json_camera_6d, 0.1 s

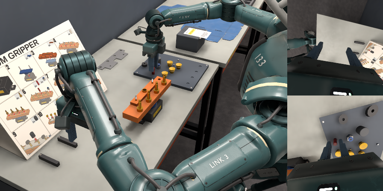R 40 -120 1269, 0 80 60, 46 -53 71, 26. L -136 112 731, -2 81 59, -88 -30 38, 76. Base. Camera 699, 0 -80 -60
{"right": {"position": [0.040, -0.120, 1.269], "rotation": [-0.888, -0.277, 0.368, 0.460, -0.530, 0.712], "gripper": 0.026}, "left": {"position": [-0.136, 0.112, 0.731], "rotation": [-0.481, 0.513, -0.711, -0.877, -0.297, 0.379], "gripper": 0.076}, "base": [0.000, 0.000, 0.000]}

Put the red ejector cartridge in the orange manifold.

{"right": {"position": [0.041, -0.116, 1.271], "rotation": [-0.888, -0.277, 0.367, 0.460, -0.530, 0.713], "gripper": 0.026}, "left": {"position": [-0.136, 0.112, 0.731], "rotation": [-0.481, 0.513, -0.711, -0.877, -0.297, 0.378], "gripper": 0.076}, "base": [0.000, 0.000, 0.000]}
